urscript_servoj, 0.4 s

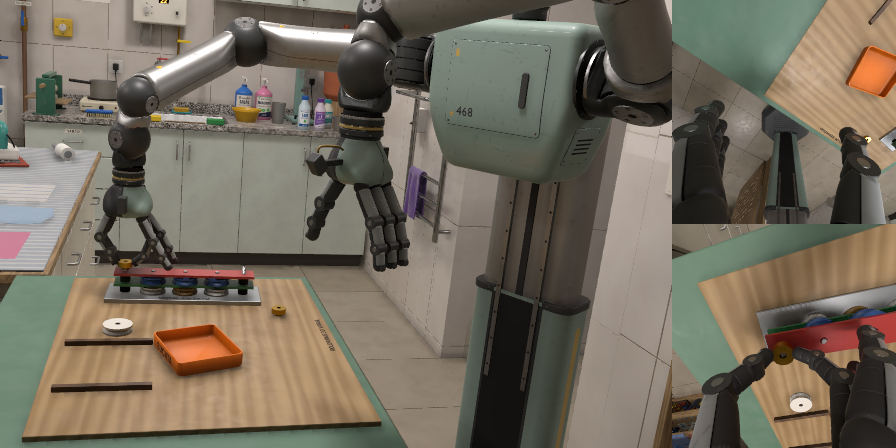R joints 97 55 -124 71 -63 12 -31, 560 -505 87, 1 0 -100, -75 66 -1, 21, tips 0 -21 144, 23 86 142, 0 17 146, -23 84 143. L joints 118 15 -118 95 -68 25 -102, 542 62 263, 0 0 -100, 0 -100 0, 126, tips 0 76 145, 23 -74 147, 0 -74 147, -23 -74 147. Torso joints 869. Base. Camera 1247 709 527, -70 -67 -24, -71 70 9
servoj([1.6921, 0.9606, -2.1714, 1.2345, -1.1066, 0.2161, -0.5398]) # right
rq_move(213) # right
set_thumb([0.000, -0.021, 0.144]) # right
set_index([0.023, 0.086, 0.142]) # right
set_middle([0.000, 0.017, 0.146]) # right
set_ring([-0.023, 0.084, 0.143]) # right
servoj([2.0555, 0.2583, -2.0528, 1.6547, -1.1847, 0.4350, -1.7743]) # left
rq_move(0) # left
set_thumb([0.000, 0.076, 0.145]) # left
set_index([0.023, -0.074, 0.147]) # left
set_middle([0.000, -0.074, 0.147]) # left
set_ring([-0.023, -0.074, 0.147]) # left
set_torso([0.869])
set_base([0.000, 0.000, 0.0000])

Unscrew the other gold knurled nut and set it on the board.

servoj([1.6903, 0.9610, -2.1595, 1.2345, -1.1204, 0.2131, -1.4475]) # right
rq_move(242) # right
set_thumb([0.000, -0.011, 0.141]) # right
set_index([0.023, 0.082, 0.144]) # right
set_middle([0.000, 0.004, 0.141]) # right
set_ring([-0.023, 0.088, 0.139]) # right
servoj([2.0576, 0.2604, -2.0519, 1.6572, -1.1854, 0.4356, -1.7739]) # left
set_torso([0.868])
